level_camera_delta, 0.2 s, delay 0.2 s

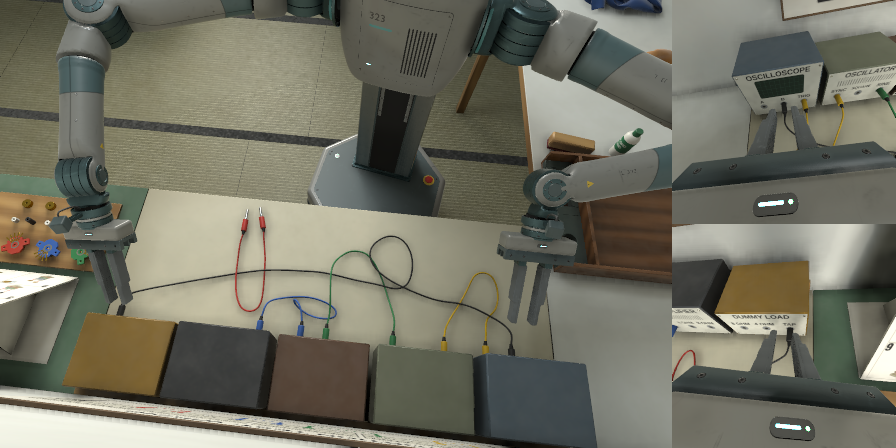R -452 846 210, 8 70 -71, -97 23 11, 28. L 379 813 163, -9 57 -82, -99 0 11, 28. Camera 925, 1 91 41, 100 -1 0

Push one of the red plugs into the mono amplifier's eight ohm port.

R527469536472520443500 L500500500
